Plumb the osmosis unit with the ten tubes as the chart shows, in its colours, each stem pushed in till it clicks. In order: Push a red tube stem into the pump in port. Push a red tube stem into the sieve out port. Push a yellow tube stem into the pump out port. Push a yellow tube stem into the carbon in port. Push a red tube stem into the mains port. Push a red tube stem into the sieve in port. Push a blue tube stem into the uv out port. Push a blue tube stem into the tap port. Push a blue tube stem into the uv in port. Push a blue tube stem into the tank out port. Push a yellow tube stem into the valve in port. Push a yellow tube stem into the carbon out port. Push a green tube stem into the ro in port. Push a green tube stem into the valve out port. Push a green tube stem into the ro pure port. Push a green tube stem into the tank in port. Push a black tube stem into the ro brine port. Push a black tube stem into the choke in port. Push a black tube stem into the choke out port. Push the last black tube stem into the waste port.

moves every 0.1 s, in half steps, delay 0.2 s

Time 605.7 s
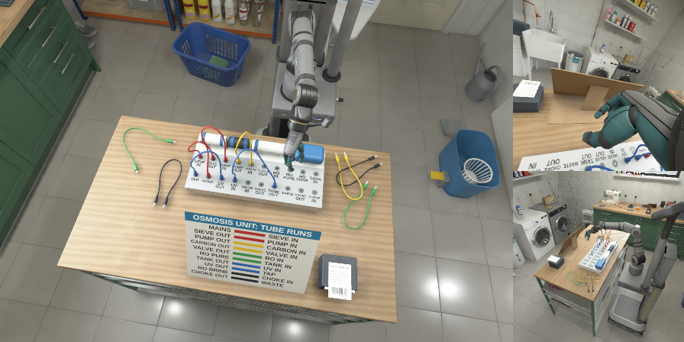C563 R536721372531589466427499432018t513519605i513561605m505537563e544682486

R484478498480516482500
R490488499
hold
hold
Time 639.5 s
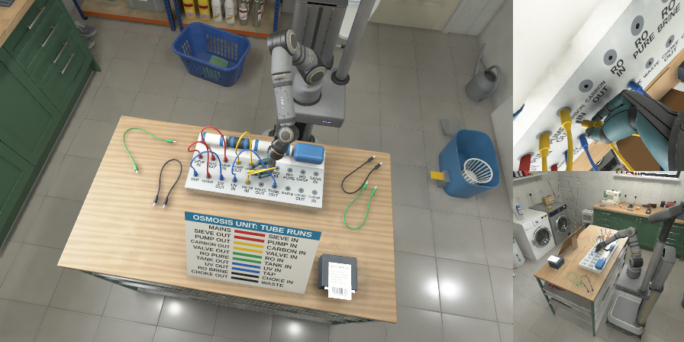C563 R503779394410544495536567435004t512527605i513549606m505537562e528695476

Rt503526489i505475488m500500497
Rm500500497
hold
Rm500500497
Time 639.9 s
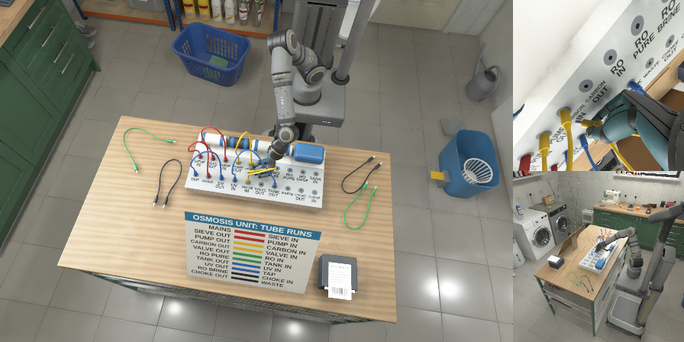C563 R503779394410544495536567435002t513528605i513548606m505537558e528695476

hold
hold
Rm500500498
R501500498
hold
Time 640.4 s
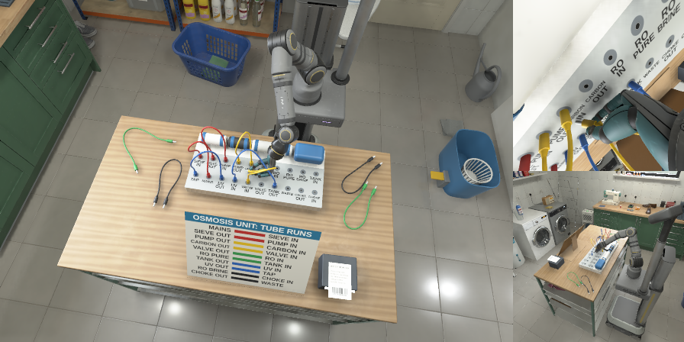C563 R503779394410544495536567435002t513528605i513548606m505537554e528695476

Rm500501498
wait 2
R506496502494508500500e499500502
R512490503488520499500
R521484506478534498500
R527478508474544497500
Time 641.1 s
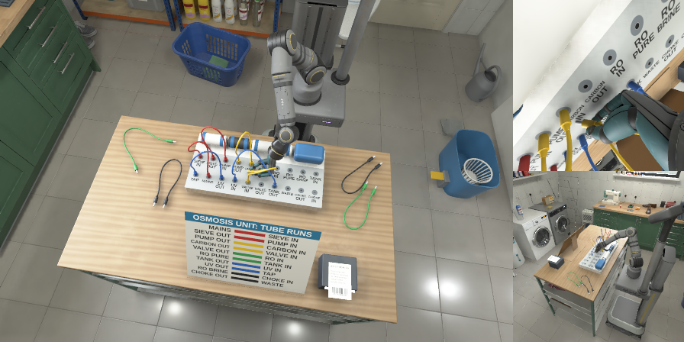C563 R503778394410544497534566433002t513528605i513548606m505538553e528695476

R531474509470550498500
R531474509470554498500
R528474510468554497500
R526478510468554497500e513500483
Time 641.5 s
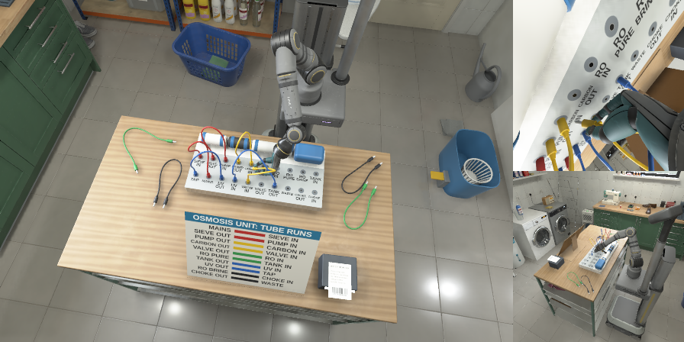C563 R508775396412546513515553417002t513528605i513548606m505538553e532693474

R524480509468554497500e509502482
R521482508468554497500e508506479
R518482509468554497500e510504480
R518482511468554497500
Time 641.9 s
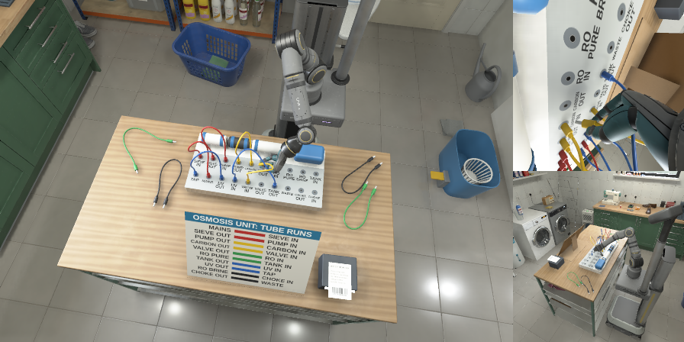C563 R513771399421552531486535407002t512528605i513548606m505538553e534693471

R518484511468554497500
R516488511468554497500
R504496509470554498500
R494502507470554498500
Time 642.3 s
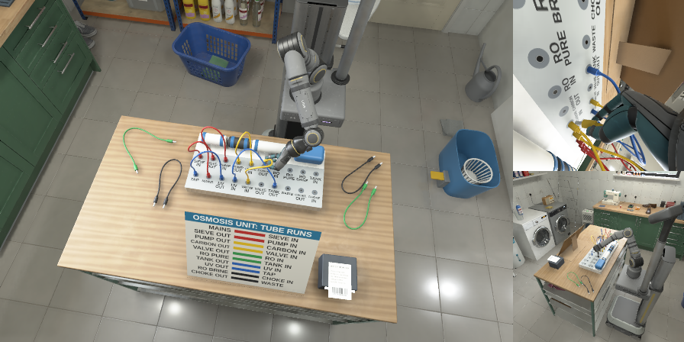C563 R517768401435561544456517412002t512529605i513548606m505538553e536693468

R486508504471548498500
R487512501475540499500e488518482
R489518501484528499500
R492524500
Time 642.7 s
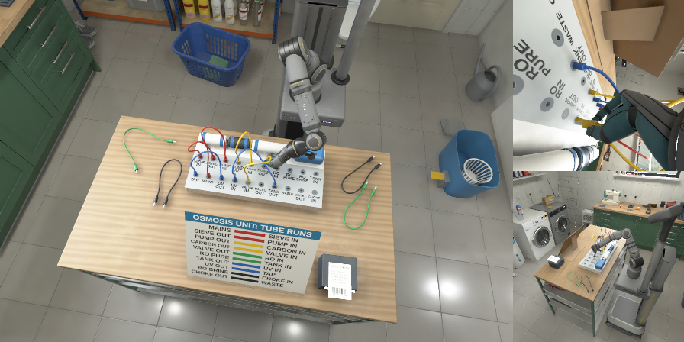C563 R517769402451571550431503428002t512529605i513548606m505538553e536696465

R496520501496506499500
R498510499
hold
hold
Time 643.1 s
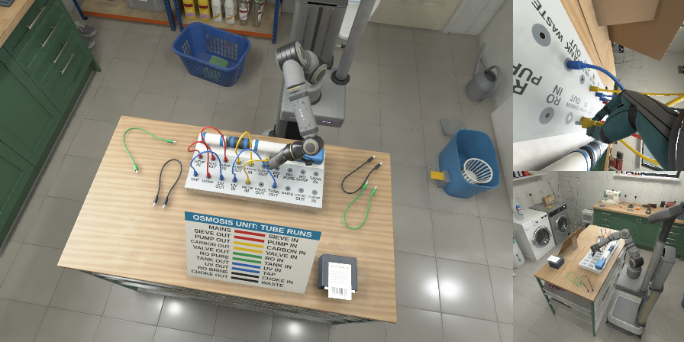C563 R516773402456574551424500435002t512529605i513548606m505538553e534698463

hold
R501504496
R503510490
R503512490
R499510496
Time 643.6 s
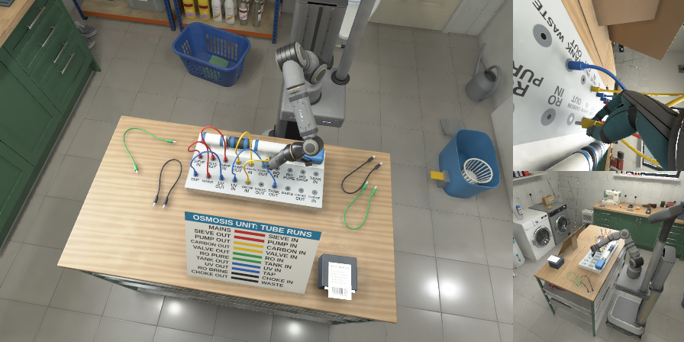C563 R516774402456574551424500435002t512529605i513548606m505538553e534699462

R498506499
R498506501
R498506499
R498506501
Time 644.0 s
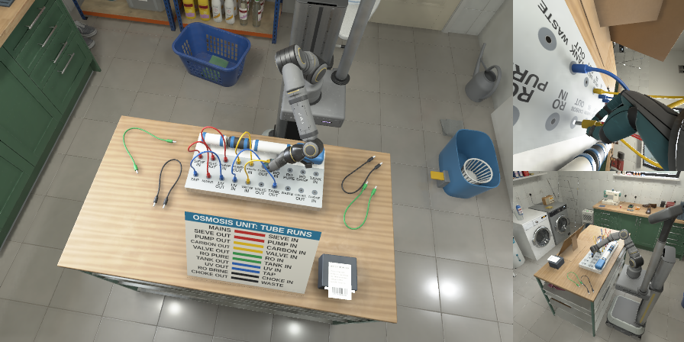C563 R516775401456574551424500435002t512529605i513548606m505538553e534700461

R498504501
R498504501
R498504499
R498504499
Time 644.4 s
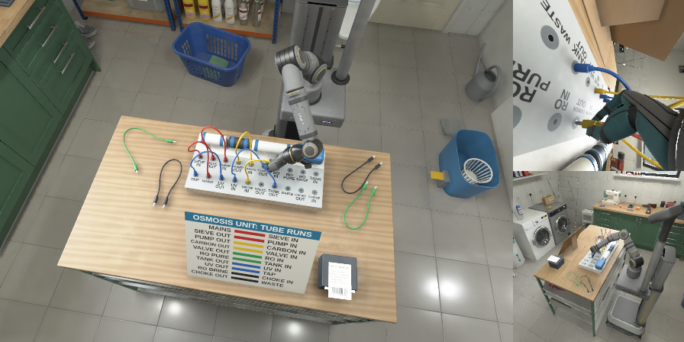C563 R516776401456574551424500435002t512529605i513548606m505538553e534700461

hold
R500502500
hold
hold
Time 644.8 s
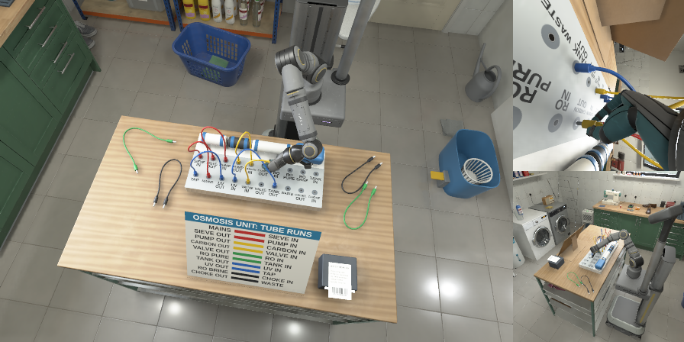C563 R515777401456574551424500435002t512529605i513548606m505538553e534700461

hold
hold
R496500505495500495500t504529487i506470484
R493502510490500491500t504530486i506469483
R492504512490500491500
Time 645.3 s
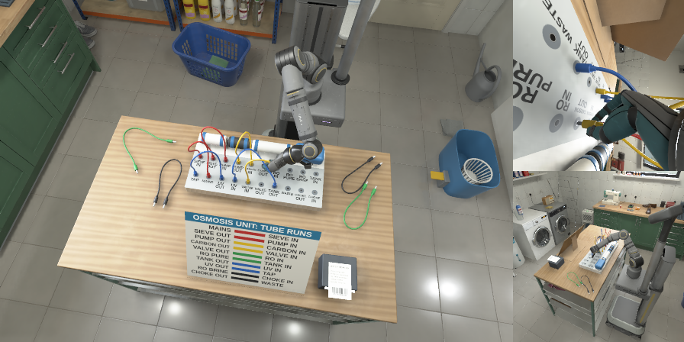C563 R515777401456575550424500435002t512529605i513548606m505538553e534700461

R495508509493500494500
R497510503
R498514501
R499516502
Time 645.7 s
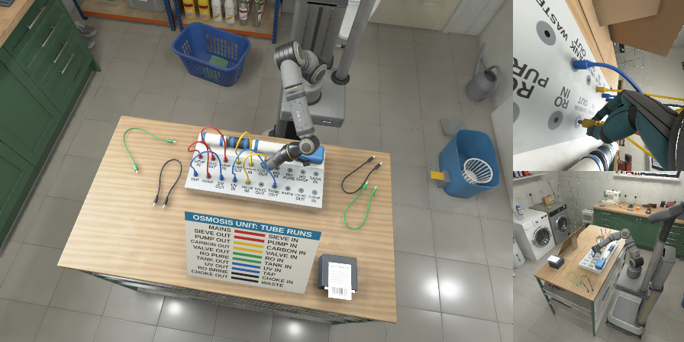C563 R515778403459579546424499435002t511529605i514549606m505538553e533698464

R502516501
R504516501
R503520503
R503522505
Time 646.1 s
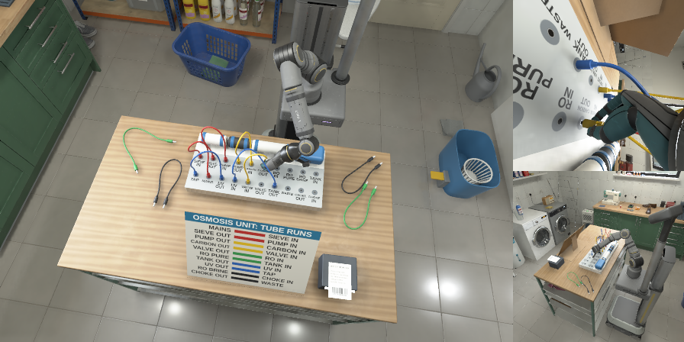C563 R515779402459579546424499435001t510529604i513549606m505538553e533699463

R502524507
R500522506
R498524506
hold
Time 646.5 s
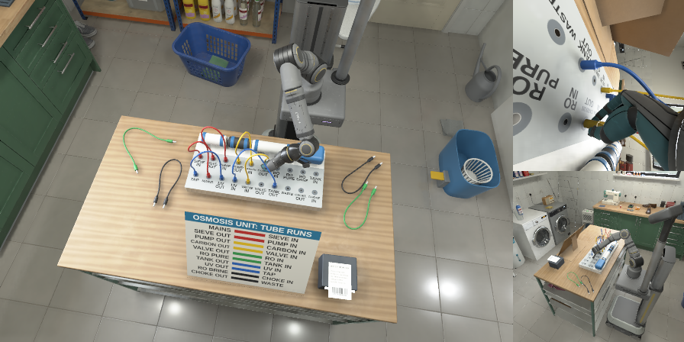C563 R515781403459579546424499435001t509530604i513549606m505538553e533699462

hold
R499514502
Re490510497
R502506501
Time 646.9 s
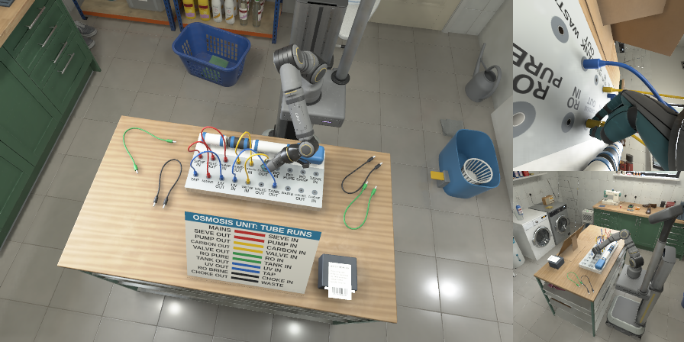C563 R515782403459579546424498435000t507531604i513549606m505538553e532700462

R504498495
R504496495
hold
hold
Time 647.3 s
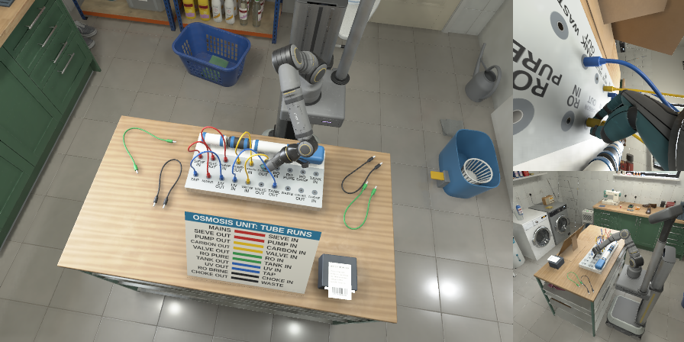C563 R514782403459579546424499435000t508532603i514548606m505538553e532700462

hold
Rt507524489i505472485m500500501
Rt506510496i502487494m500499504
Rt505493501i500506499m500499507
Rt504487501i499512499m500499507
Rt505486501i499513499m500500506
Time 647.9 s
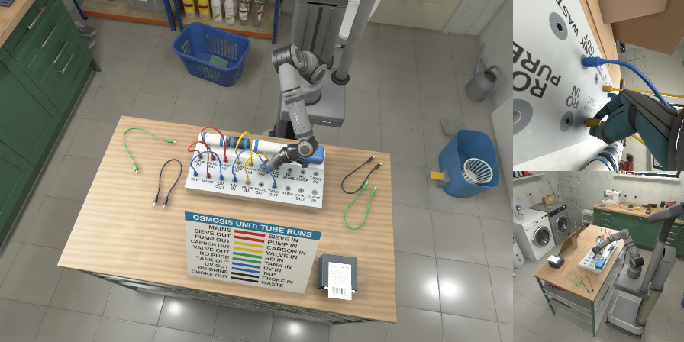C563 R514782403460579547424499435000t509530604i513549606m505537556e532700462

Rm500499504
Rt501496500i500503500m500500502
Rt499500500
Rt499501500i500499501
